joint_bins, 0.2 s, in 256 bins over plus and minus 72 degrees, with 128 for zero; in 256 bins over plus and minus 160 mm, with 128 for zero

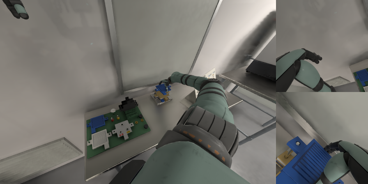R joints -1 82 -20 60 115 -35 -7, 356 -718 143, 5 2 -100, 93 -37 4, 81, tips 13 -20 99, 18 92 102, 4 92 104. L joints 140 25 -79 53 142 -119 100, 423 -76 689, 0 0 -100, -100 0 0, 81, tips 13 10 103, 18 -89 104, 3 -90 105. Torso joints 441. Base. Head -46 41. Camera 51 -64 692, 52 -54 -66, -72 -70 0

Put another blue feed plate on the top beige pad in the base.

131 123 127 123 126 128 125 255 128 128 128 128 128 128 128 128 128 128 128 128 128 128 128 128 255 128 128 128 128 128 128 128 128 128 128 128 128 128 128 128
